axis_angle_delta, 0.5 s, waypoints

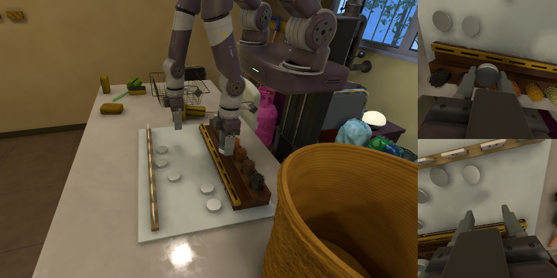R 421 -31 124, -1 0 -100, 0 -100 0, 59. L 283 196 137, 1 0 -100, 0 -100 0, 47. Base. Camera 512 809 582, -22 -81 -54, -97 24 3

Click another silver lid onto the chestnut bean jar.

right position: 6.8 2.8 -6.4; rotation: 0.11 -0.98 0.15 0.8
left position: -6.6 -1.9 -1.0; rotation: -0.77 0.39 0.50 0.8; gripper: 3.8
base: 0.0 0.0 0.0
